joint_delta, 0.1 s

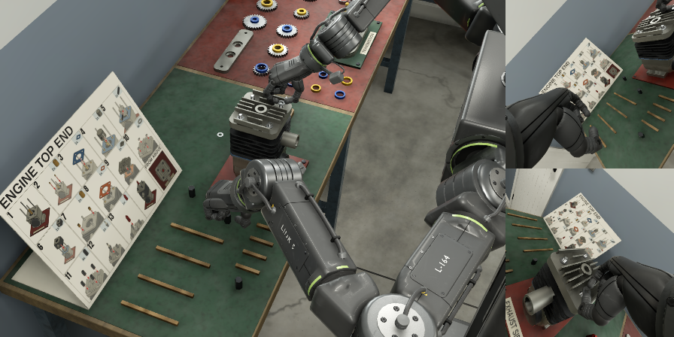R joints 100 47 -108 124 49 -54 67, 501 -86 1023, 11 5 -99, 89 43 12, 4, tips 15 26 91, 15 49 92, 5 36 57, -8 35 51, -18 34 45. L joints 122 83 -116 128 76 -60 35, 453 290 1072, 0 0 -100, -97 26 0, 11, tips 14 -23 91, 14 -56 92, 5 -36 62, -8 -34 55, -18 -33 50. Torso joints 755. Base. Camera 150 930 1954, 26 -63 -73, -92 -38 1

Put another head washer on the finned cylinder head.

R495499499499493501503496t500504498i500497498m500500500r500500500l500500500 L500500500500500500500499t500500500i500500500m500500499r500500500l500500500 B500500500
